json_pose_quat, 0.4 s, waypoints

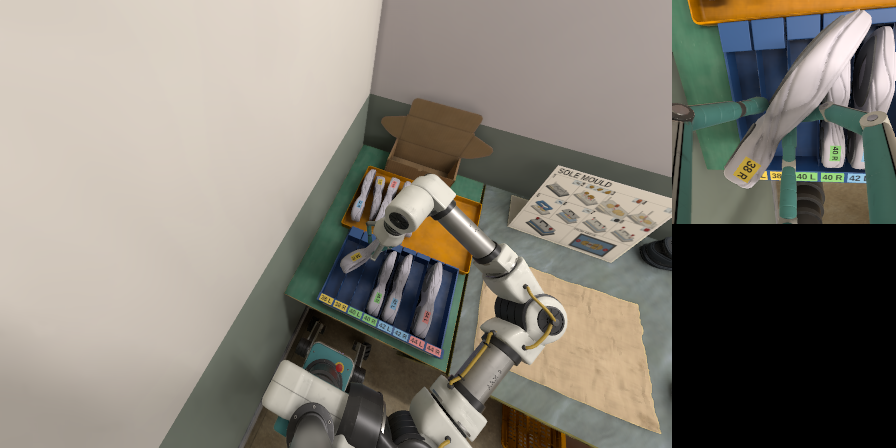R 512 10 194, 2 11 -99, -55 -83 -10, 22, tips 0 -25 199, 8 11 196, -8 11 196. Base. Camera 227 20 904, 40 18 -90, 41 -91 -1
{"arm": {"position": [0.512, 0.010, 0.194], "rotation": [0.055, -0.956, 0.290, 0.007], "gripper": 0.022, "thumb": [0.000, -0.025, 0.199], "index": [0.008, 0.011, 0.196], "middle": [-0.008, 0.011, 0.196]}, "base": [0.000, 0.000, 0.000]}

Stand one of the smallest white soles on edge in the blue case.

{"arm": {"position": [0.460, 0.046, 0.179], "rotation": [0.050, -0.998, -0.013, 0.029], "gripper": 0.007, "thumb": [0.000, -0.005, 0.193], "index": [-0.001, -0.003, 0.191], "middle": [0.000, -0.003, 0.191]}}
